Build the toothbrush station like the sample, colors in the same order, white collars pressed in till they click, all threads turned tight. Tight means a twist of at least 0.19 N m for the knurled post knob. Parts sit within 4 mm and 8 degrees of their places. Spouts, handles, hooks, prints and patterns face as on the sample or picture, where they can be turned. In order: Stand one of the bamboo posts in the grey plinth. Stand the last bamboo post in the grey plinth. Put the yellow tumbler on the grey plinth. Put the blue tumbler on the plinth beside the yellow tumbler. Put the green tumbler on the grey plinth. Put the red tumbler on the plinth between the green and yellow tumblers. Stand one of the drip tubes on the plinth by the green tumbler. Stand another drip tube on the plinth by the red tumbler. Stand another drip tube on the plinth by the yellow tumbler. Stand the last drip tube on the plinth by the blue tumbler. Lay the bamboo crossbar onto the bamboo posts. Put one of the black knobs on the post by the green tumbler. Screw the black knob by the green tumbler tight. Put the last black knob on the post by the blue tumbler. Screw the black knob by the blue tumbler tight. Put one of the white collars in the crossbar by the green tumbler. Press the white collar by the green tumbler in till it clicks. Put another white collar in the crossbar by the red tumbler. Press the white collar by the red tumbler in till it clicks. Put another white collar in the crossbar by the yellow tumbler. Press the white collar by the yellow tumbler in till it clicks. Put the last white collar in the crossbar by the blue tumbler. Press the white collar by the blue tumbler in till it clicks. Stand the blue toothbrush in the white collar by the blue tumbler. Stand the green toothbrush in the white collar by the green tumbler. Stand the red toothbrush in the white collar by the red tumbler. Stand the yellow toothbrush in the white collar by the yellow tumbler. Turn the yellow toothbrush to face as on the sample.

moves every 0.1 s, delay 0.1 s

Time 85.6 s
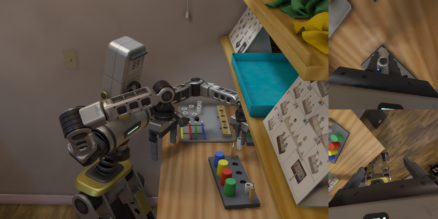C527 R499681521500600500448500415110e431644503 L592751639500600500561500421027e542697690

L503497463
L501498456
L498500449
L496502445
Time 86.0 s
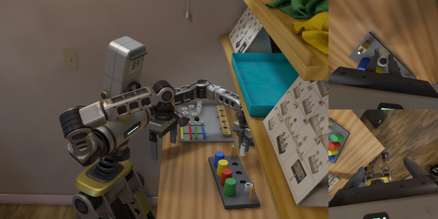C527 R499681521500600500448500415110e431644503 L592750621500600500561500421027e549696679

L494505443
L494508444e516499459
L494514452e512501464
L495519462e508504471
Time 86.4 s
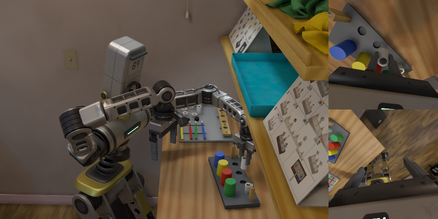C527 R499681521500600500448500415110e431644503 L588753598500600500561500421027e555696662

L497520477
L499517489
L500510496
hold
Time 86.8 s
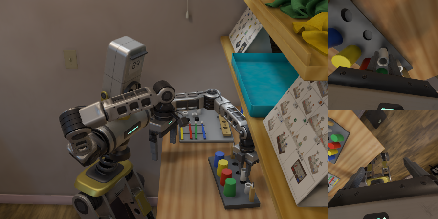C527 R499681521500600500448500415110e431644502 L587760591500600500561500421027e556698656

L500500500
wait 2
L500504500499500500500
L501508500
L501509500
